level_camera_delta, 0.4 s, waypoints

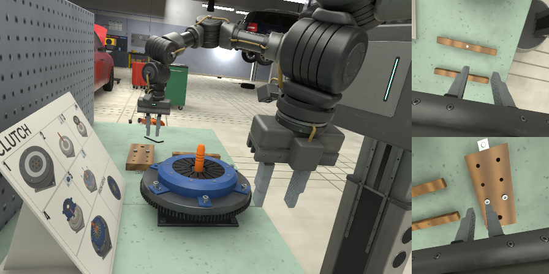R -156 297 967, 0 100 0, -99 0 -12, 20. L 126 193 373, -3 98 17, 99 1 15, 40. Base. Camera 406, 3 29 96, 99 -12 0

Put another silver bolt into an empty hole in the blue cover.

R485554511500500501500 L500500500 B500500500
